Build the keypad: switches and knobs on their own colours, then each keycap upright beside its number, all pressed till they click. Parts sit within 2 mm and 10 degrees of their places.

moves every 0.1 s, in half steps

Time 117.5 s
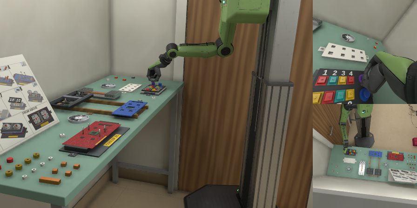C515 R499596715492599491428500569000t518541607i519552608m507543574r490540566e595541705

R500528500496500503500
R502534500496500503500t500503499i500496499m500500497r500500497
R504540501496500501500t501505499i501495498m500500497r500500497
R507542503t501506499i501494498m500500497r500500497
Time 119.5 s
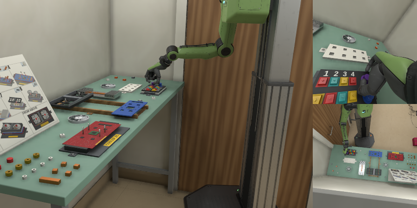C515 R497598715488599489427498568017t517523607i517567608m506544574r490540566e595541705

R505462507504502501500t500503499
R512444508506502501500t500505499
R518440507506502499500
R515452505506502499500
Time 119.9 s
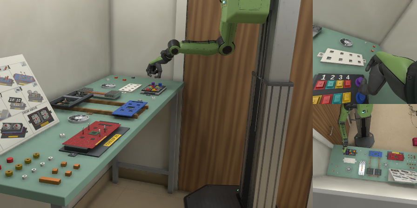C515 R500588717487599493428495569013t517527607i517567608m506544574r490540566e598538710

R507476503
hold
hold
R495520497498500498500t500503500i501495500
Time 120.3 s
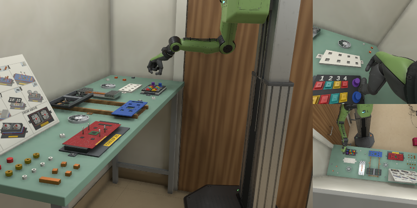C515 R500585717487599495428495569013t517527607i517567608m506544574r490540566e599537711

R493540495495500497500
R493544493495500495500t500503500i501495500
R495538493t500503500i500496500
R495526495498500498500
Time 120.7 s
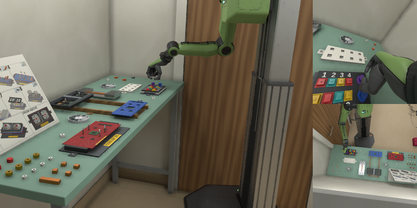C515 R499594716490599492428499570006t517531607i518561608m506544574r490540566e596540707

R497514496498500498500t500503500
Rt500503500
Rt500499499i500498499
Rt501501498i501495498m500500497r500500498
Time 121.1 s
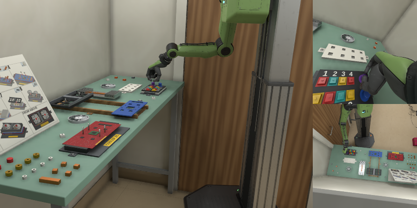C515 R499595715491599491428500570003t517533606i518559608m506544574r490540566e595541706

Rt500503500i500495500m500499500r500500501
Ri500496500m500500501r500500501
Rt500503501i501496501
Rt500503500i501496500
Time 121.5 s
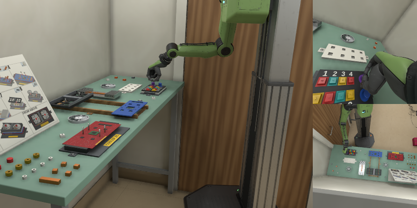C515 R499595715491599491428500570000t518537607i519553608m506544574r490540566e595541706

Rt500503500
Rt500504500
R500504500t500505500
R500508500t500501499i500498499
R500520498496500503500t500502498i500496498m500500497r500500498
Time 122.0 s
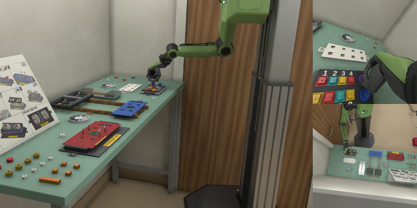C515 R499596715491599491428500570000t517541607i520552609m506544574r490540566e595541705

R500532498495500505500r500500497
R502540500t501503499m500500497r500500497
R504548501496500499500t501506499i501495498m500500497r500500497
R505548503t502506499i501494499m500500497r500500497
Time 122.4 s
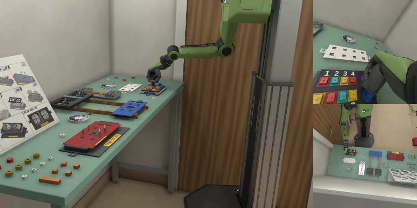C515 R498598714486598489428498569000t516540603i520551605m506544571r490540562e595541704

R505542505m500500497r500500497
R505518507501502492500m500500497r500501497
R506492509504502489500i500494500
R503482508504502491500t502501501i500499501m500500501r500500501
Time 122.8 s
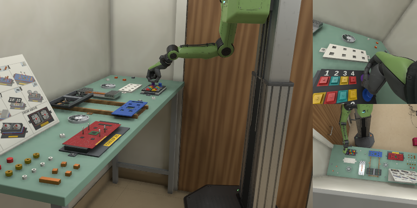C515 R498597715490599490428500570000t516540605i519550607m506544567r490541559e596541705

R503476504504500497500t501494502i499509501m500501503r500499505
R507462505504500499500t500488501i498515501m500501504r500499506
R509454506504502499500t500488501i498514501m500501504r500500505
R505458505504502499500m500500502r500500503
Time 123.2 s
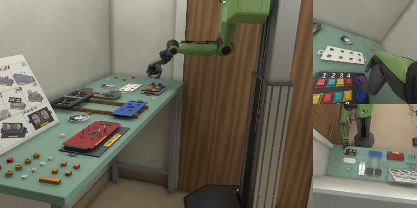C515 R500590716491599493429499570009t517530607i518564608m506545571r490540565e596539708

R503466504504502499500t500497500m500500502
R502480502m500499503
hold
Rm500499501
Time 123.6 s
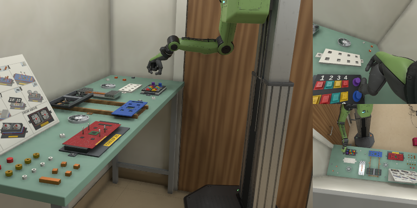C515 R500585717491599495430498571013t517527607i517567608m506544574r490540566e597538710

hold
R498504498500498500500t500505500i500495500
R495520497498496500500
R493538495498496498500i501494500
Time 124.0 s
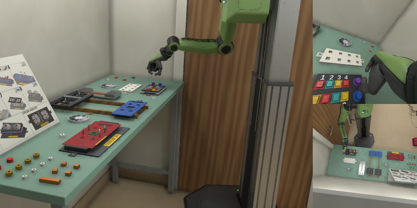C515 R500587717491599494429498570008t517531607i518563608m506543574r490540566e596539709

R493542495498496498500i500495500
R495536495498496498500t500501500i500497500
R497526496t500502500
R500514498500498500500t500501499i500499499
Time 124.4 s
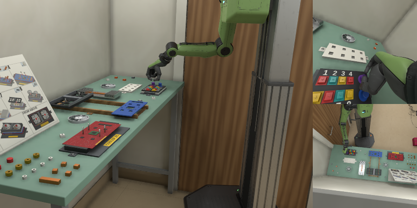C515 R499595715493599492427500568003t517533607i518559608m506543574r490540566e595541706

R500506500i501497498m500500499r500500499
Rt500501500i500499500m500500501r501500500
Rt500501499i500498499m499500500r500500499
Rt500502500i500497500m500500501r500500501
Rt500504500i500495500
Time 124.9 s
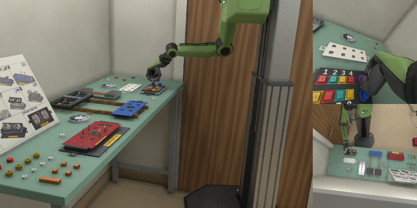C515 R499596715493599492426500568000t517535606i519557607m506543574r490540566e595541705

Ri500496501
Rt500503500i500496500
Rt500502500
Rt500503500
Rt500504500
